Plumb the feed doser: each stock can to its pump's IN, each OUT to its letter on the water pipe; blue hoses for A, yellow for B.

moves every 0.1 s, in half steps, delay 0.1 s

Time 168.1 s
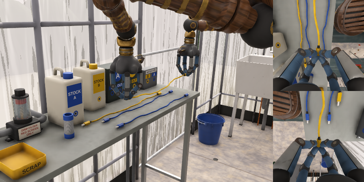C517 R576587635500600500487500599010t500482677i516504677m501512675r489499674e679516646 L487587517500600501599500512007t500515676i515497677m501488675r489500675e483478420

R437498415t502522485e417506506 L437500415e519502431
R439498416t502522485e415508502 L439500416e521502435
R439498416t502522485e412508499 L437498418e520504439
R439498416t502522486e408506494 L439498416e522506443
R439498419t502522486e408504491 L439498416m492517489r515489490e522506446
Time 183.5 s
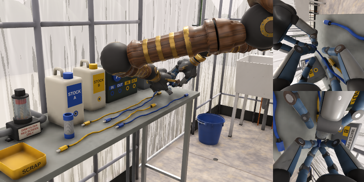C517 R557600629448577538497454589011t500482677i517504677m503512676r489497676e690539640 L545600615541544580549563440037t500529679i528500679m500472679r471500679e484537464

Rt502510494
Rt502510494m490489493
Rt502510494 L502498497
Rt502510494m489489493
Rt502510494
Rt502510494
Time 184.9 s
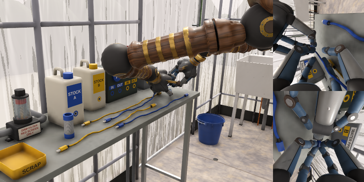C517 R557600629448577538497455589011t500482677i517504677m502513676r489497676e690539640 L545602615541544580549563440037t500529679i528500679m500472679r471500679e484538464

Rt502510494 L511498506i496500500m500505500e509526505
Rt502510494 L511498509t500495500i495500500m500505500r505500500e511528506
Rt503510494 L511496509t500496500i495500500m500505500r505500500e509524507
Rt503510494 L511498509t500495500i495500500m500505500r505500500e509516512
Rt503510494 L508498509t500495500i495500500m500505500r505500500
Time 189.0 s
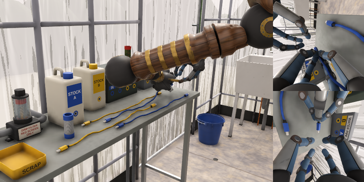C517 R569592635448578534498459591043t500468679i532500678m500531679r468500679e706528637 L548600618538544581551563442002t500510680i510500676m500489680r489501680e488550463

R503490515474504500500 L506490505503474500500t500479487i482500488m500528482r528499481e556610483
R501490518472504501500 L510496510506470499500i481500487m500529481r529499480e569610493
R501490521468504503500 L510500513506464499500t500478486i480500486m500530480r530499479e577606502
R501490524465502503500 L510502516504462501500t500477485i479500485m500531478r531499478e590604512
R503488528463502504500 L511502519504462501500i478500485m500532478r532499477e601602521
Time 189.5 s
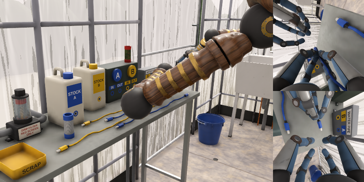C517 R570589640449584516502482598043t500468679i532500678m500531679r468500679e710523636 L548597620517541589564564458002t500510680i510500676m500489680r489501680e503576459

R505486529464502507500 L510502520504462501500e606592530
R508486532465500508500 L507504523504460501500t500479487i481500487m500528481r529500480e603576537
R510486536465498508500 L502504527504460501500t500478486i480500486m500529480
R510486539464498510500 L498502532503462502500i479500485m500530479r531499478
R511486544466498511500 L496498535503462502500t500477485m500531478r532499477
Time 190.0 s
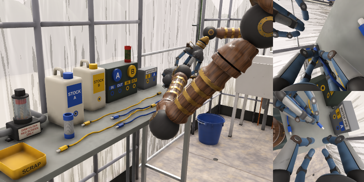C517 R572586648444582488502516599043t500468679i532500678m500531679r468500679e713525634 L548598627485539591574565485002t500510680i510500676m500489680r489501680e528597467

R513486548467496513500 L494496536503462502500t500478486i480500486m500529480r530500479
R513486551468494515500e474548500 L497496536502462504500t500481488i484500489m500526483r526500482
R512486555468494515500e465540506 L505496532502462504500t500484490i488500492m500522486r522500486
R511486554472494513500 L513496525505462504500t500486492i491500494m500519489r519499488
R510488551476494511500 L521498519505462504500t500485492i490500494
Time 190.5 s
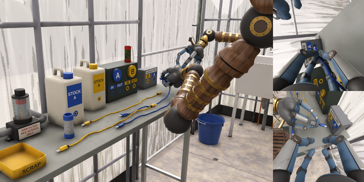C517 R575582662436566461494546588043t500468679i532500678m500531679r468500679e709538634 L545597637453537580573567512002t500510680i510500676m500489680r489501680e542598486

R509490543480496510500 L526502515503464505500t500484491i489500493m500520488r521499487e541468581
R507492533487496507500 L527504514503464505500i488500492m500522486r522500486
R504494521492498504500 L526506513503466505500t500483489i487500491m500523485r523500485
R501496506496500502500 L520510513502470504500t500482489i486500491m500524485r524500484
R501498498 L508512516502476504500i485500490m500525484r525500483
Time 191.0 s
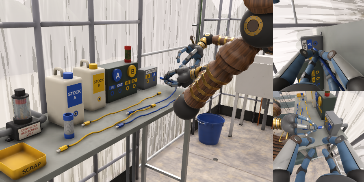C517 R577580673433553448486560579043t500468679i532500678m500531679r468500679e699542636 L549599641428532561562568538002t500510680i510500676m500488680r488500680e554592505

L494514518500484503500t500481488i483500489m500526483r526500482
L489510514500492500500t500480487i482500488m500527482r527500481
L493504505t500479487m500528481r528500480
L500498500500500500500t500478486i481500486m500529480r529500479
L502498497i480500486m500530479r530500479
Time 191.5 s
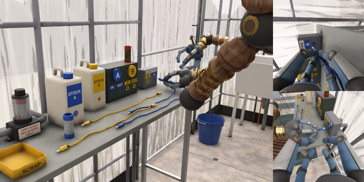C517 R577580673433553448486560579043t500468679i532500678m500531679r468500679e699543636 L548602644419530551555569546002t500510680i510500676m500489679r489500680e560586514

Lt500477485i479500485m500531478r531500478
Lt500476484i478500484m500532477r532500476
Li477500483m500533476r533500476
Lt500475483i476500482m500534475r534500474
Lt500474482i475500481m500535474r535500473
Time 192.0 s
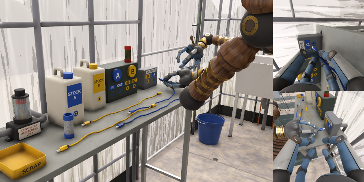C517 R577580673433553448486560579043t500468679i532500678m500531679r468500679e699543636 L548602644419530551555569546002t500510680i510500675m500489679r489500680e560586514

Li474500480m500536473r536500472
Lt500473481i473500479m500537472r537500471
L498498499t500472481i472500479m500538471r538500471
Lt500471480i471500478m500539470r539500469
Lt500471479i470500476m500540468r540500468
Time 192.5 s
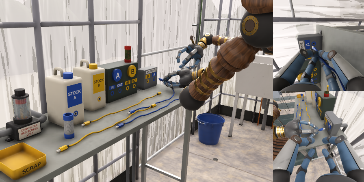C517 R577580673433553448486560579043t500468679i532500678m500531679r468500679e699543636 L548602645419530551555569546002t500510680i510500675m500489679r489500680e560586514

Lt500470479r541500467
Lt500469478i469500475m500541467r541500466
Lt500469477i468500473m500542465r542500464
L498500499t500468476i467500472m500543464r543500463
L488510506i466500472m500544463r544500463
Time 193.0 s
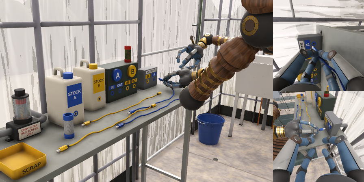C517 R577580673433553448486560579043t500468679i532500678m500531679r468500679e699543636 L548602645419530551555569546001t500510680i509500675m500489679r489500680e560586514

L480516512t500467475i465500471m500545462r545500461
L479512514i465500470m500545461r545500460
L484504510t500466474i464500469m500546460r546500459
L489498504t500465473i463500468m500547459r547499458
L493496502t500465472i462500466m500548457r547499456
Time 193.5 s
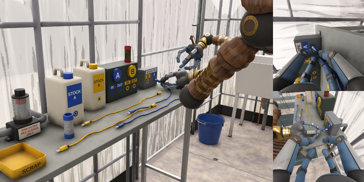C517 R577580673433553448486560579043t500468679i532500678m500531679r468500679e699543636 L544605648419530551555570546001t500510679i509500675m500489679r489501680e560585516

L493496502t500464471m500548456r548500455
L493498502t500464472
L493496505
L493494505
L493486509i463500467m500548458r547499457
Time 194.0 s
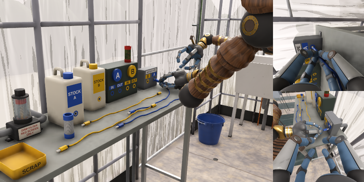C517 R577580673433553448486560579043t500468679i532500678m500531679r468500679e699543636 L542605650419530551555569546001t500509679i509500675m500489679r489501680e560584516

L489482514t500468476i466500472m500544463r543499463
L485484516t500471480i471500477m500540469r539499469e496476522
L482492514t500475483i475500482m500535474r535499474
L475494513t500478486i480500486m500530479r530499479
L472496513t500482489i485500490m500525484r525499483
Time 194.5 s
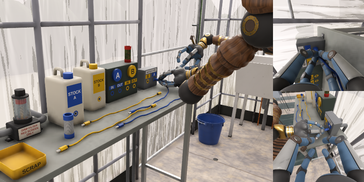C517 R577580673433553448486560579043t500468679i532500678m500531679r468500679e699543636 L541603653419530551555569546001t500510679i509500675m500489679r489501680e559581519

L473496512t500486492i490500494m500519489r519499488
Lt500490495i496500498m500514493r513499493
L486498502t500493496i499500500m500510495r510499495
L492500497
L497504490t500492496
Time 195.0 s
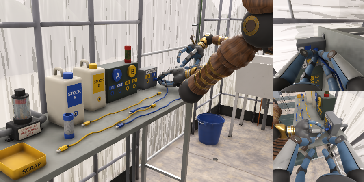C517 R577580673433553448486560579043t500468679i532500678m500531679r468500679e699543636 L540602653420531551556569546002t500510680i510500675m500488679r489501680e559580520

L504506485
L503506487i498500499m500511495r511499494
Lt500491495i497500498m500512494r512499493
Lt500490494i495500497m500514493r513499492
Lt500489494i494500497m500515492r514499491
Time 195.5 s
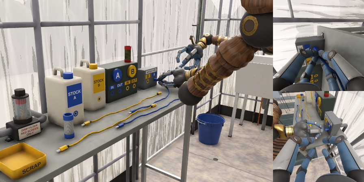C517 R577580673433553448486560579043t500468679i532500678m500531679r468500679e699543636 L541603652419530551555569546003t500511680i511500676m500488680r489501680e559582518

Lt500488493i493500496m500516491r516499490
Lt500487493i492500496m500517491r517499490
Li492500495m500517490
L501502496t500495495i498500498m500509493r508499493
L498502496t500513500i511501501m500493497r492499497
Lt500513497i520501503m500482499r481499499
Lt500518500i521500504m499479501r479500501
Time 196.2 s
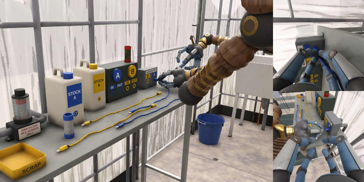C517 R577580673433553448486560579043t500468679i532500678m500531679r468500679e699543636 L540603652419530551555569546006t500513679i513500675m501487678r488500678e559582518

Lt500512500i513500503m499485502r485500502
L502496497i505500501m500494501r491500501
L509486492
L517472485r496501500
L522456479
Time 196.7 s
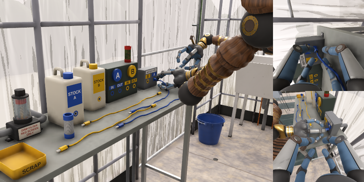C517 R577580673433553448486560579043t500468679i532500678m500531679r468500679e699543636 L541603651419530551555569546043t500531679i532500679m500468679r467500679e559582518

L526442477r501500500
L524438479r503500500e495488509
L522444482
L511464489
L504486495
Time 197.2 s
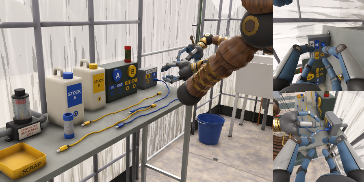C517 R577580673433553448486560579043t500468679i532500678m500531679r468500679e699543636 L547589646420530551556569546044t500532679i532500679m500468679r467500679e558582517

hold
hold
hold
L501488486500508500500
L498482473501518498500
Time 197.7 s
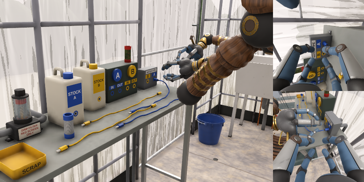C517 R577580673433553448486560579043t500468679i532500678m500531679r468500679e699543636 L548587646420530551556569546044t500532679i532500679m500468679r468500679e558582518

L489488466500528497500
L480496464498534499500
L474502465498536499500e449540416
R498496496501498498500 L473508466498536499500e451536413
R493492487505496494500 L470510467498536499500e458534411
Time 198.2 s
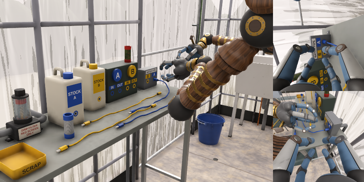C517 R577580673433553448486560579043t500468679i532500678m500531679r468500679e699543636 L544586638438533572568569527044t500532679i532500679m500468679r468500679e546592499

R481492472513494487500 L470510464498538499500e462532409
R461508449518492481500 L468510460500538497500
R443526433521490476500e467458522 L468512457498536496500e479526410
R435536424524490473500e455452525 L465512450497536498500e499530413
R437532425525490474500e445450528 L465512444497538498500e508532415
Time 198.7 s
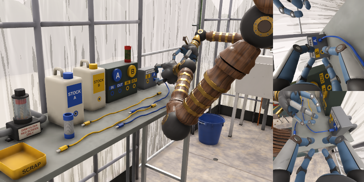C517 R567584661447570452489550586043t500468679i532500678m500531679r468500679e695535639 L537589628466535587574567501044t500532679i532500679m500468679r468500679e538601474

R440528425525490474500e436448526 L461508436497538498500e507526419
R443520427527490475500e426444526 L457504428497538498500e502516426
R444514428526490477500e419442523 L456502423496536499500e502512436
R446510430526490477500e408440520 L456498423496536499500e489502446
R449504429526490477500e398440514 L455496424496536499500
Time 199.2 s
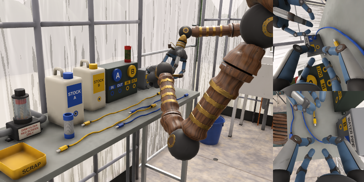C517 R552592642470590467490531595043t500468679i532500678m500531679r468500679e678520646 L528591610498538593570566475044t500532679i532500679m500468679r468500679e542608452

R449500429529490477500e390438508 L451494426494538498500e461482469
R452496429527490478500e383440500 L450496428493538499500e416454452
R455494431527490478500e382444491 L456496433493536499500e398440448
R460494438525490481500e390454485 L455500437494532501500e420448463
R468500447521492483500e402468482 L470502451494530501500
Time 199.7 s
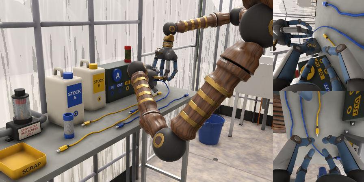C517 R539592625492599490485509599043t500468679i532500678m500531679r468500679e650503647 L517590591527541587558565451044t500532679i532500679m500468679r468500679e528601438

R481512462514494488500e424488484 L478506467494524501500
R487524475508496493500e450504489 L489512481497516500500
R496520489 L496510492498508499500
R501506496501500498500
L501498498499502502500
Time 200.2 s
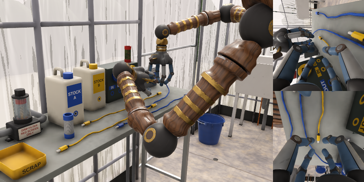C517 R535596618500600500482500598043t500468679i532500678m500531679r468500679e633499644 L513592584540543581550564441044t500532679i532500679m500468679r468500679e520595435

hold
L501498498500500500500
hold
hold
R501520498502502501500
R502542497502504501500
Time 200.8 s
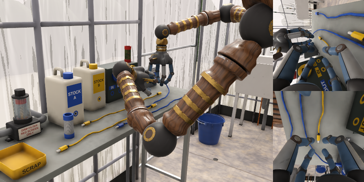C517 R535596618500600500482500598043t500468679i532500678m500531679r468500679e633498643 L513592585540544581549564441044t500532679i532500679m500468679r468500679e519595435

R502552497499506502500
R501550498e493534499
R501542498500502500500e491524498
R502532497
R500516497502500501500
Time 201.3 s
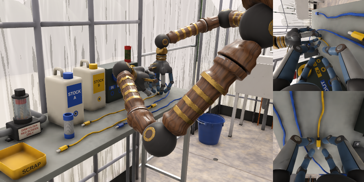C517 R536610618500600500485500599043t500468679i532500678m500531679r468500679e632506644 L513592585540544581549564441044t500532679i532500679m500468679r468500679e519595435

hold
hold
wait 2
Rt500505500i496500500m500495500r505500500 Li499500500m500501500r501500500
Lt500495498i492500497m500508497r508500497
Rt500505500i496500500m500495500r505500500 Lt500498500i498500500m500502500r502500500
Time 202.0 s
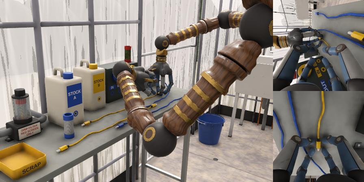C517 R535611618500600500485500599038t500471679i530500679m500529679r470500679e631507643 L513592585540544581549564441043t500531679i531500679m500469679r469500679e519595435

Rt500505500i496500500m500495500r505500500 Lt500496499i494500498m500506498r506500498
Rt500505500i496500500m500495500r505500500 Lt500490496i485500493m500514493r515500493
Rt500505500i496500500m500495500r505500500 Lt500499500i498500500m500501500r502500500
Rt500505500i495500500m500495500r505500500 Lt500496499i494500498m500506498r506500498
Rt500503500i495500500m500495500r505500500 Lt500506503i509500505m500491505r491500505
